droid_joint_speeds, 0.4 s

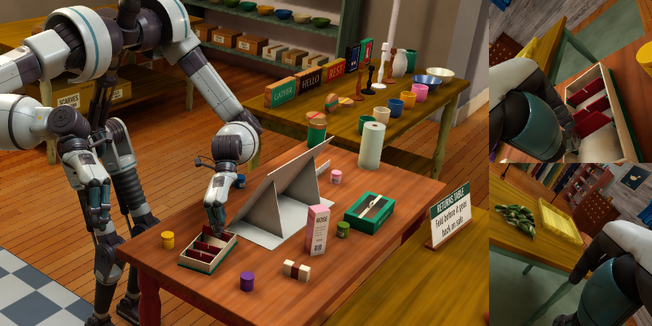R joints -12 77 32 121 34 -62 54, 614 -608 254, 27 -21 -94, 88 -35 33, 30, tips 21 23 153, 22 93 155, 8 54 93. L joints 61 14 -58 99 34 -60 -5, 674 -207 59, 28 -8 -96, -39 90 -19, 0, tips 21 -51 152, 25 -68 155, 9 -56 78. Torso joints 509. Base. Camera 1599 -1420 1039, -52 73 -44, 80 60 6

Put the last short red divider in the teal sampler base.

[0.00, 0.00, 0.00, 0.00, 0.00, 0.00, 0.00, 0.75, 0.000, 0.000, 0.000, 0.000, 0.000, 0.000, 0.000, 0.000, 0.000, -0.02, 0.02, -0.05, 0.01, -0.10, 0.06, 0.02, 1.00, 0.000, 0.000, 0.000, 0.000, 0.000, 0.000, 0.000, 0.000, 0.000, 0.001, 0.000, 0.000, 0.000]
